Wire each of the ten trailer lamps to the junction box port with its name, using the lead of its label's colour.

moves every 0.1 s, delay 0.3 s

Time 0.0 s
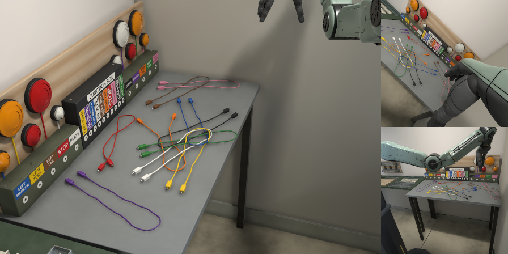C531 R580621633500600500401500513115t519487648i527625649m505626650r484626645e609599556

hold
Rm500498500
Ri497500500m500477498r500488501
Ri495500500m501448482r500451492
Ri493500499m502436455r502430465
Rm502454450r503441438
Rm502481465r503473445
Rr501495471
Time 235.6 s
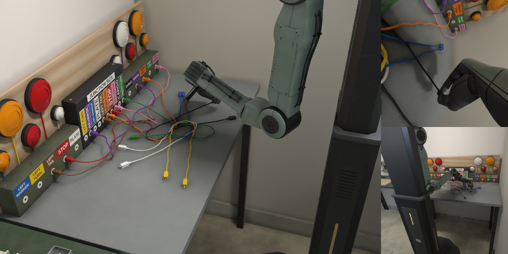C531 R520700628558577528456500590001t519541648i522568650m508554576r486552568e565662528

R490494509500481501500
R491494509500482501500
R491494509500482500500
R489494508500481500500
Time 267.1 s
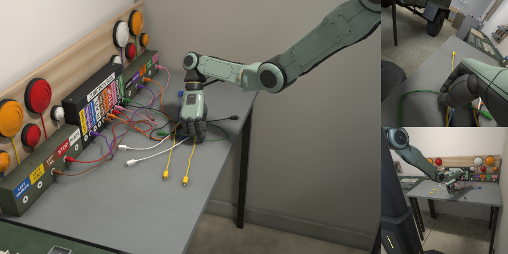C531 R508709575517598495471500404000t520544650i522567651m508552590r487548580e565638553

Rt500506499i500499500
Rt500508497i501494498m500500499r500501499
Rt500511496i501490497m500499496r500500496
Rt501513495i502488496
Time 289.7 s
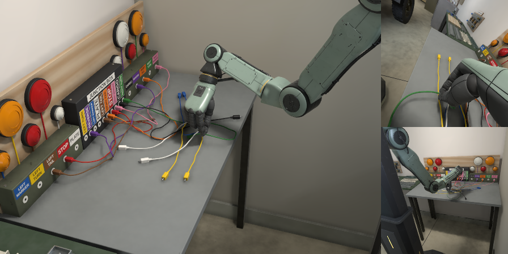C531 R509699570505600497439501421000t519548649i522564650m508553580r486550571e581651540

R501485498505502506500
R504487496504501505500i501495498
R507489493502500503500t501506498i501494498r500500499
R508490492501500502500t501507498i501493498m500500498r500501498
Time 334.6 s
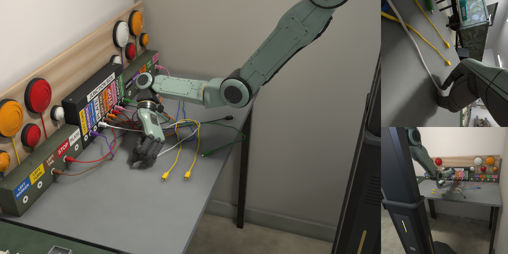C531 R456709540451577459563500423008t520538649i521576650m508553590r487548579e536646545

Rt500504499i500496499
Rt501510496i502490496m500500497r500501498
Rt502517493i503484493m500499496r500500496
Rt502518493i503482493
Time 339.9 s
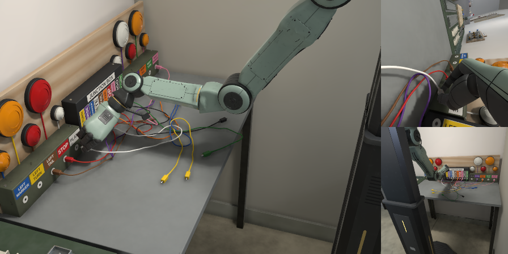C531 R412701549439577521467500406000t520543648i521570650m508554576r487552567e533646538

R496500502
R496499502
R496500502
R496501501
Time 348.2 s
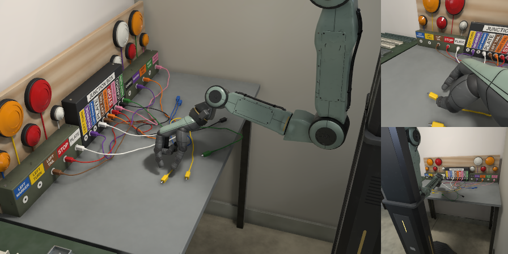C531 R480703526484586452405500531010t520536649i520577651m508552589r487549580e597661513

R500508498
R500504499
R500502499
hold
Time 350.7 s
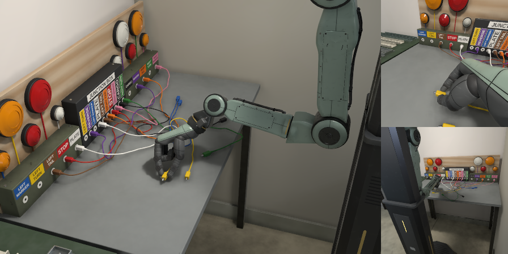C531 R479706521484586451405500532001t519541648i522569651m508553577r487550569e599661514

hold
hold
R497499502500502500500
R494498504500505500500
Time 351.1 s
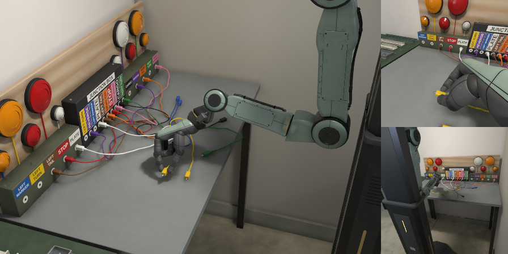C531 R479702521484586451405500532002t519540649i522569650m508554576r487551567e599661514

R489497506500508500500
R485496509500512500500
R481496513501516500500
R479496514501518500500
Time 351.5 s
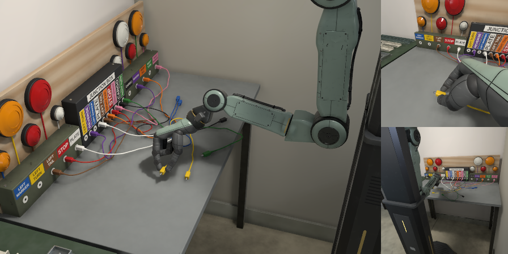C531 R477702523481586452407500537002t519541649i522569650m508554576r487551567e598661514

R478495514500519500500t502510497i502490497
R477495514500519501500t502512496i502488496
R477496514501519501500t502514495i502486495
R477496514501519500500t502515495i502484494
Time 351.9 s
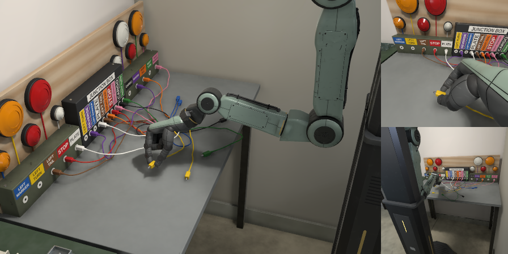C531 R468700529471586458419501558002t519541649i522569650m508554576r487551567e595662516

R477495513500519500500t503517495i503482494
R477495513500519500500i503482493
R477495513501518500500t503518494
R477495514501518500500
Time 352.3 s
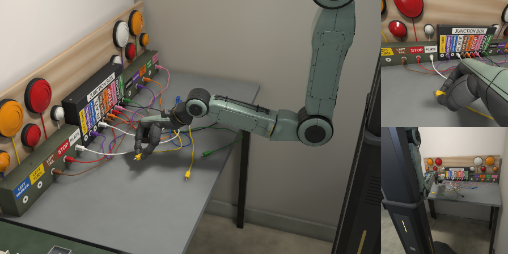C531 R458698536459586468439500579001t519541648i522569650m508554576r487551567e588662518

R477495514500519500500
R477495513500519500500
R476495513501519500500
R476495513501519500500
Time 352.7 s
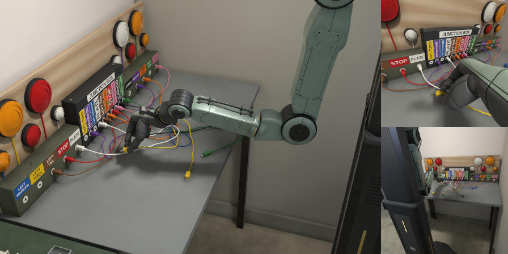C531 R447696543452586481463500593001t519541648i522568650m508554576r487551567e576662520

R476495513500519500500
R476496513500518500500
R476496513500518500500
R476498513501517499500
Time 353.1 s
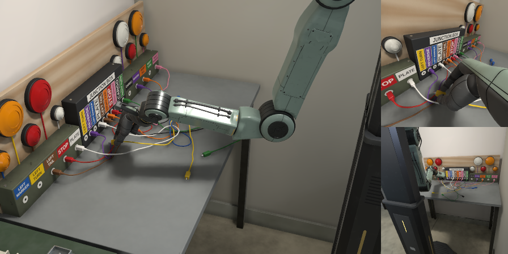C531 R437694550448586496491500600001t519541648i522568650m508554576r487551567e560659520

R476503513502515499500
R477509512502512499500
R480514511503507500500
R483516510503504500500
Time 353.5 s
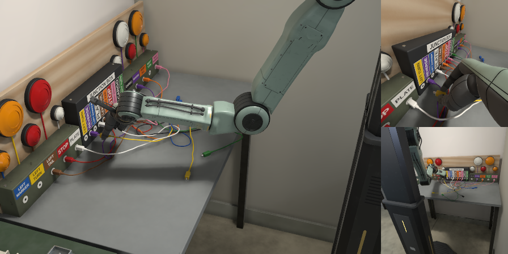C531 R426693557449586510518499598001t519541648i522568650m508554576r487551567e542653519

R489513507502502499500
R493508504502501499500
R497504501t503515496i503485495
Rt503509498i502490497
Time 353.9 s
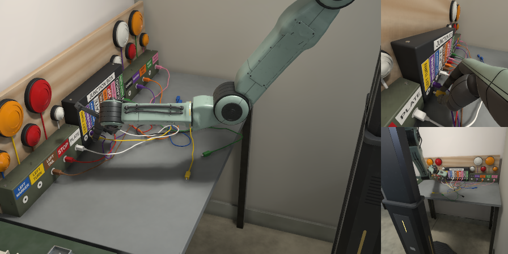C531 R418699562452585519528495596001t519542648i522568650m508554576r487551567e528645520

Rt502507498i501492497
hold
hold
R497501501499502501500t502508498i501492498
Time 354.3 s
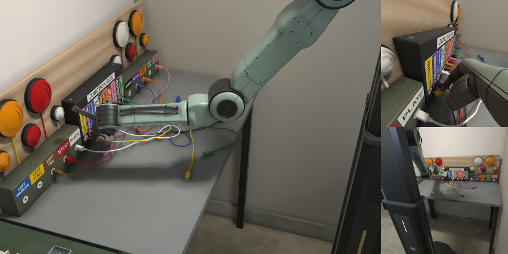C531 R417701563452586520528493596001t520541649i522569651m508554576r487551567e524642520

R495501502499503501500
R494501502
R494501501500501500500
R494500501
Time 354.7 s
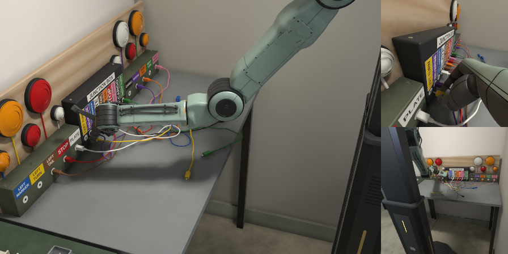C531 R416701563452585520530494595001t520541648i521569650m508554576r487551567e523642520

R495500501
R496501500
R496500500t503510497i502489496
Rt504511497i502487496
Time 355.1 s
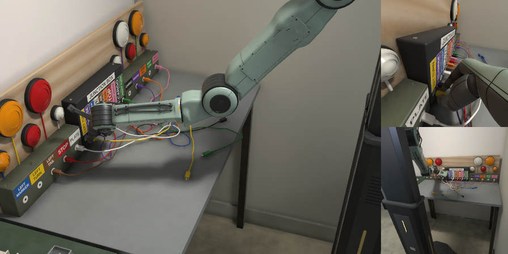C531 R414701564452585521531494595001t519541648i521569651m508554576r487551567e519638520

Rt504513496i503486495
Rt504515495i503484494
Rt504516495i503482493
Rt504519494i503479492
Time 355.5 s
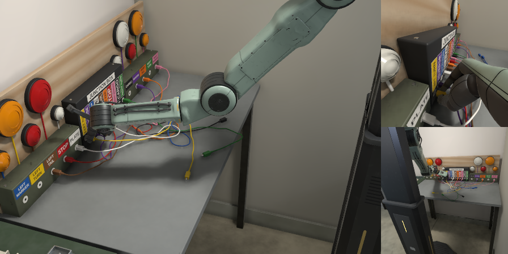C531 R414701564452585521532494595001t519541648i521569651m508554576r487551567e518637520

Rt505521493i504477491
R497501500
R496501499i504476490
R494500499t504520493
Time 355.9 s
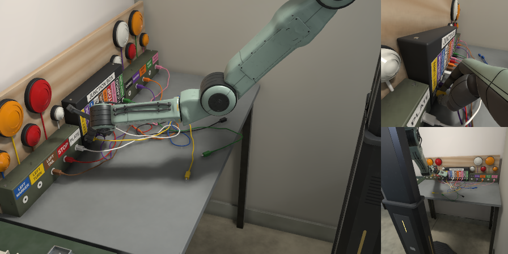C531 R414701564452585521532494595000t519542648i522569650m508554576r487551567e518637520

R493501499t504520493
R492500498
R491500498
Rt506519493i498475489
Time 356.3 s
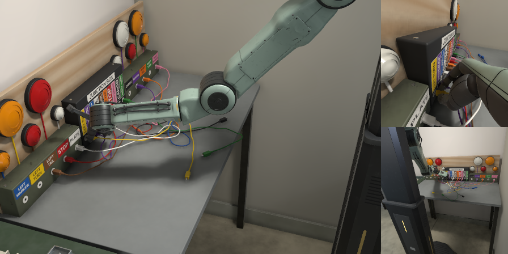C531 R414701564453585522532494594000t520544648i528569651m508554576r487551567e518637520

R490501497t503520493i498476490
R490501498
R490501498
hold
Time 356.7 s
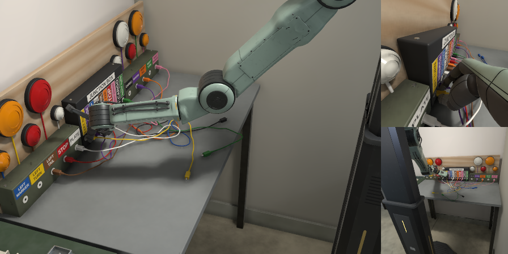C531 R413701564453585522532494594000t518544648i525569651m508554576r487551567e517636520

hold
R493500499
R496500499
R498501499
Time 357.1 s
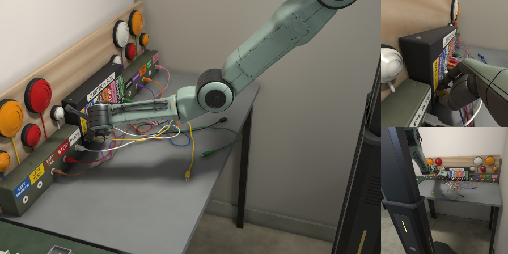C531 R413701564453586522533494594000t517544647i530569651m508554576r487551567e515635520

R499501499
R499500499
hold
hold
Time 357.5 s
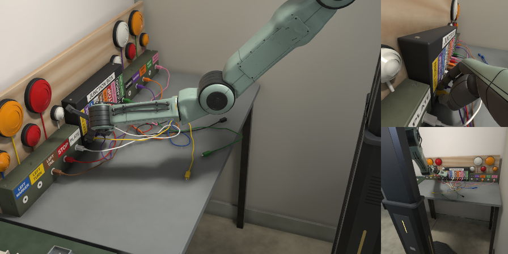C531 R413701564453585521532494594000t518544648i531569651m508554576r487551567e517636520

R500500499
R501500499
R503500499
R504500498
Rt502521492i495478490
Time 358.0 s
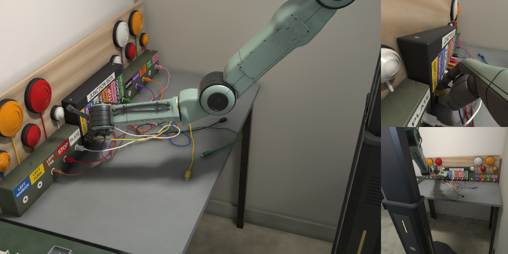C531 R413701564452585521532494595000t519544648i531568651m508554576r487551567e518637520

hold
hold
R504500499
hold
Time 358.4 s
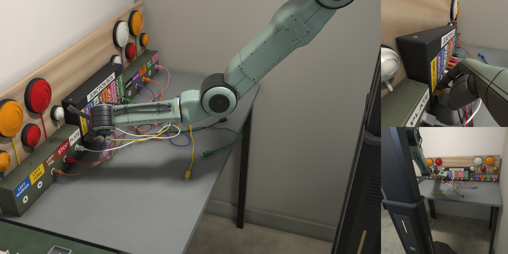C531 R414702564452585521532494595000t519543648i530569651m508554576r487551567e519638520

Rt505516495i500480492
Rt506509497i499486495
Rt506506498i500489496
R502499499t505508498
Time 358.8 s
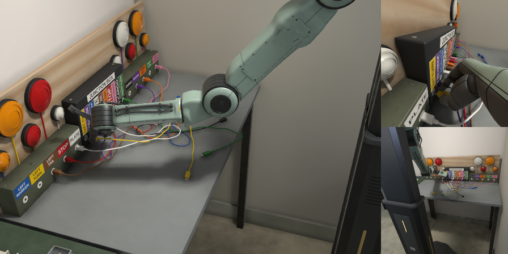C531 R414701563452585521531494595000t514544647i525569651m508554576r487551567e520639520

R504499499i501489496
R505499499
R504499499
hold
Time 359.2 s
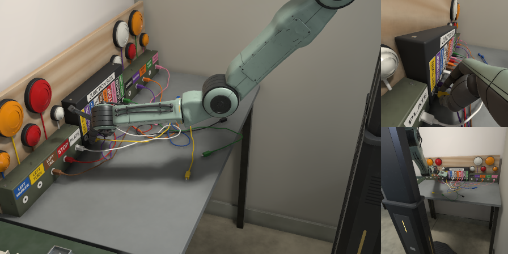C531 R415701563452585521531494595000t514542648i523568650m508554576r487551567e520639520

Rt503510497
hold
hold
R502497499499501500500
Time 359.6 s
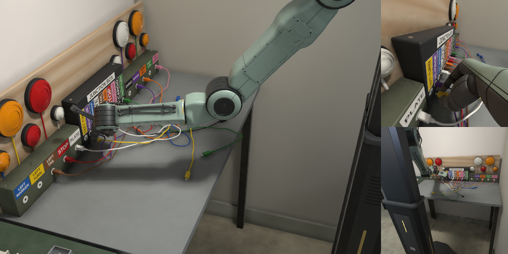C531 R416701563452585521531494595001t514541648i522568650m508554576r487551567e522640520

R504494497498502500500
R509492494498502500500
R515490490497501500500
R521489485497499501500t503511497i502488496
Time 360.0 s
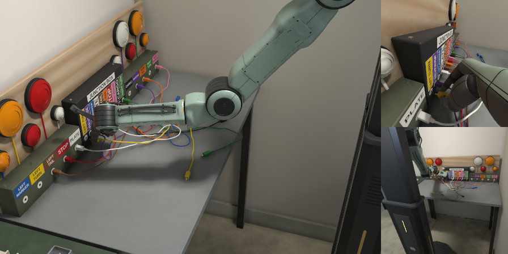C531 R416701563452585521532495595000t513541647i522568650m508554576r487551567e522641520

R527491480498497501500t503514496i502486495
R532495477499494500500t503516495i502484494
R534500474500491500500t504518495i503482493
R534507475500491500500t505520494i504479492
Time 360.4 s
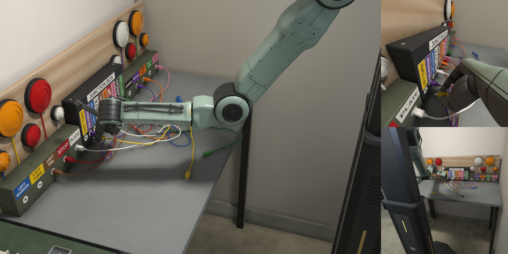C531 R422696558452586518533499594000t513541647i522568650m508554576r487551567e529646518

R532511476500492500500t506521493i504477490
R528514478500493500500i502479491
R523517482500494500500i500481492
R515518487500495500500t510516496i499486494
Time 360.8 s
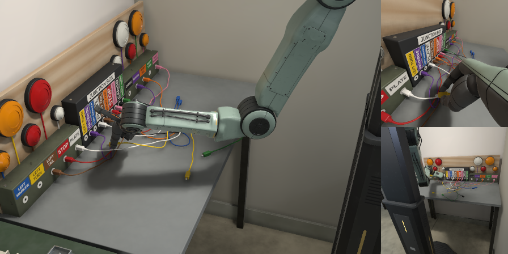C531 R436696546450586511522500598000t511544647i524567650m508554576r487551567e548655516

R508518491t510509499i498491497r500501499
R502516494500499499500t510506499i499493497
R499512497499499499500
R498507500
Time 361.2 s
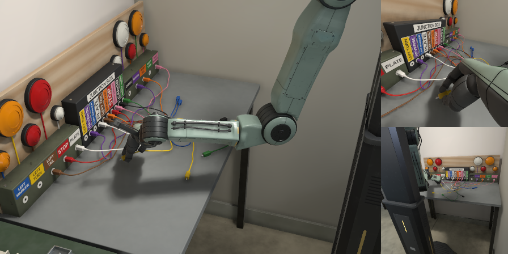C531 R446703538449586507513500599000t507545646i524565650m508554576r487551567e560659515

R499504501500500500500t504507499i501493498
Rt500503499i500497499
Rt499500500i500499500
Rt499499500i500500499
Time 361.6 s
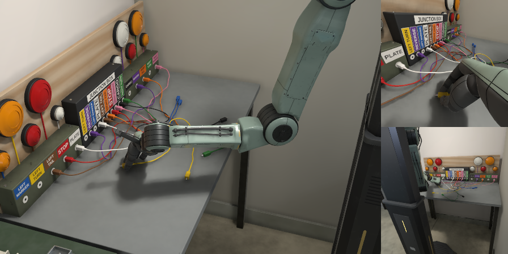C531 R446709536449586506512500599000t512541647i522567650m508554576r487552567e560659515

Ri500501500
Rt500498500
Rt500496500i500502500
Rt502492500i499507499m500499503r500498504
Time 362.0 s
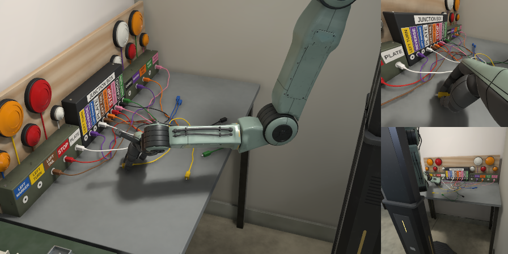C531 R446709536449586506512500599001t511541647i522569650m508554576r487552567e560659515

Rt506491501i499508499m500499505r500498506
Rt508492502i499506500m500497507r500499506
Rt507497501i499502500m500500508r500499507
Rt503502501r500499506
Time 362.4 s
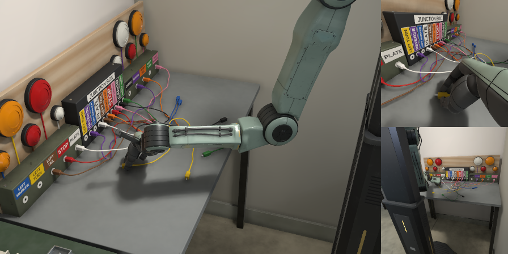C531 R446709536449586506512500599005t512538647i522572650m508553576r487552567e560659515

R500498500t500504500m500501505r500498505
R500495500r500499503
R500491500i500499501m500500503
R500484500
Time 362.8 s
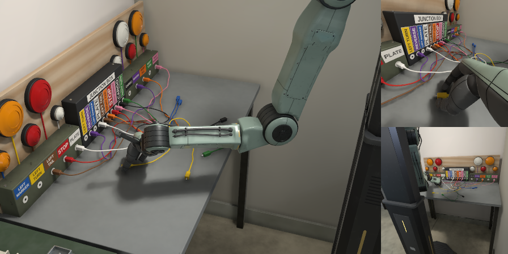C531 R446709536449586506512500599014t520532649i521578650m508552585r487549576e560659515

R500479500i500499500
R500481500
R500487500
R500493500
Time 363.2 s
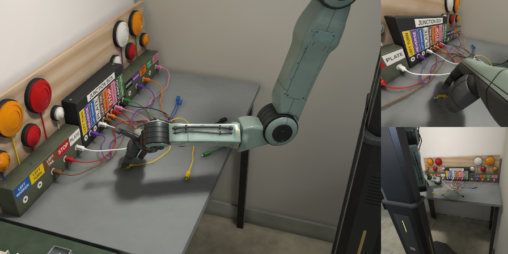C531 R446705536449586506512500599011t519535649i521577650m508552589r487548579e560659515

hold
hold
hold
R500500500500498500500
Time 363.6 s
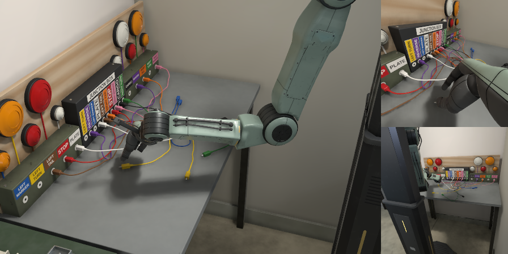C531 R446699536449586506512500599011t519535649i521577650m508552589r487548579e560659515

R500500501500496499500
R500499501500493497500
R499499501500489496500
R499499501500486496500
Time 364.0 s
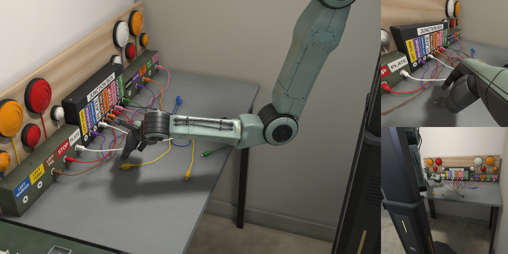C531 R446698536449586505510500600011t519535649i521577650m508552589r487548579e560659515

R499499501500485495500
R499499501501484494500
R499499501502484494500
R499499501502484495500
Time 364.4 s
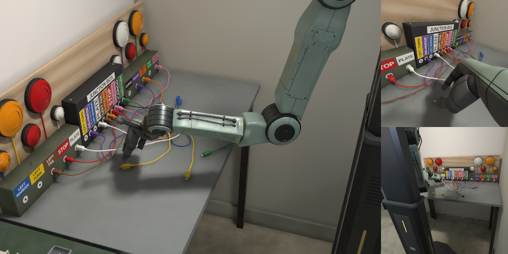C531 R446698536455589496492500600011t519535649i521577650m508552589r487548579e563660516

R499499501501484495500
R499499501502484495500
R498499501503484495500
R499500500503484495500
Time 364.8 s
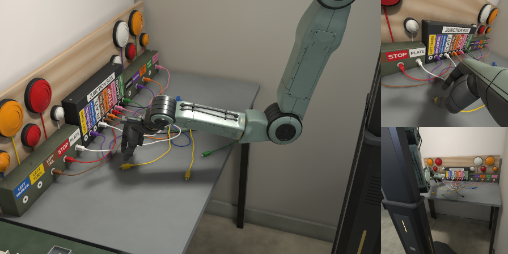C531 R446698536465593489468500595011t519535649i521577650m508552589r487548579e565660518

R499499500503484496500
R499499500503484496500
R499499500503484496500
R499499500504484496500
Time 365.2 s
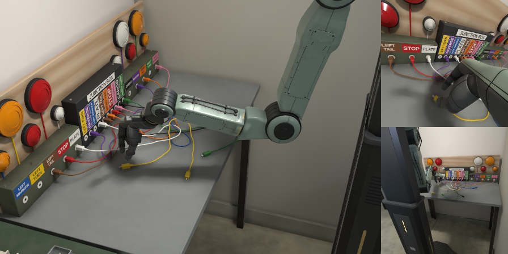C531 R446698536476596485446500584011t519535649i521577650m508552589r487548579e564660519

R499499500505485496500
R499499499505484496500
R499500499504484497500
R499500500504484497500
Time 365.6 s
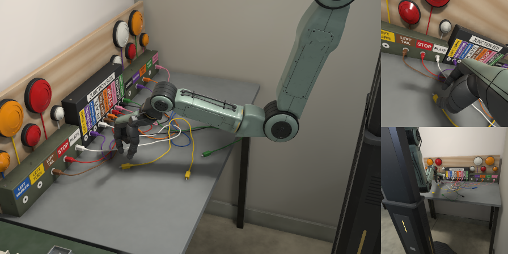C531 R446698536486598486427500568011t519535649i521577650m508552589r487548579e563660520

R499500499505484497500
R499499499505484498500
R500500499505485498500
R500500499505484498500
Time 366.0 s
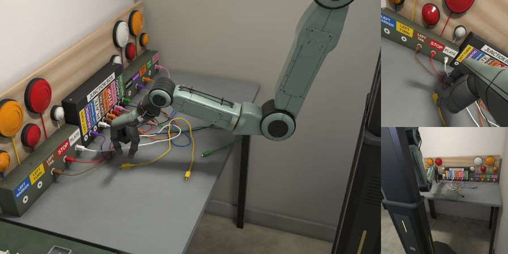C531 R446698536494599490412500548011t519535649i521577650m508552589r487548579e562659522

R500500499506484499500
R500500499506484499500
R500500499505484499500
R500500499505484500500
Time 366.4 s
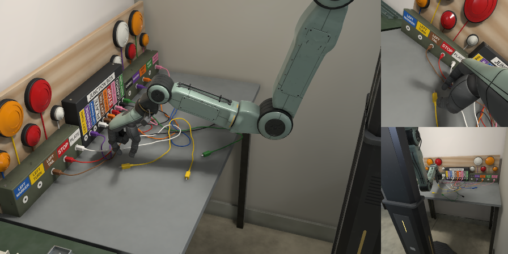C531 R446698536499600498403500525011t519535649i521577650m508552589r487548579e560659522

R500500499506484500500
R501500499506485500500
R501500499505485501500
R501500498505484501500
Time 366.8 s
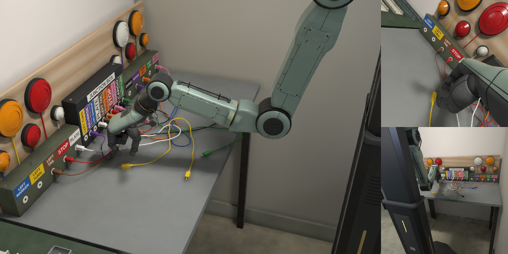C531 R446698536500600507400500501011t519535649i521577650m508552589r487548579e559659523

R501500499505484501500
R500500500505484502500
R500500500505484502500
R501500499505484502500
